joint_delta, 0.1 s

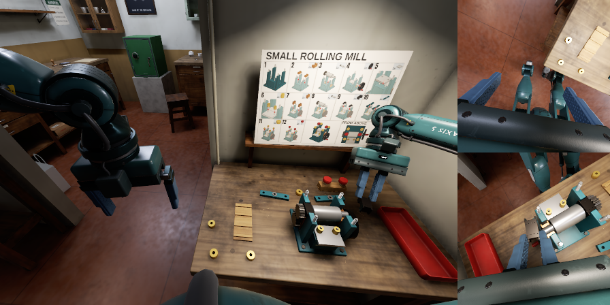R joints 97 70 -107 83 -63 106 -137, 363 -415 174, -49 29 -82, 51 86 0, 21. L joints 143 34 -127 126 -54 66 -110, 330 130 270, -1 0 -100, 0 -100 0, 110. Torso joints 428. Base. Camera 115 -11 549, 78 -9 -61, -12 -99 0

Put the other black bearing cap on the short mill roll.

R513420472514483513426480 L501501501499502502499500 T499 B500500500
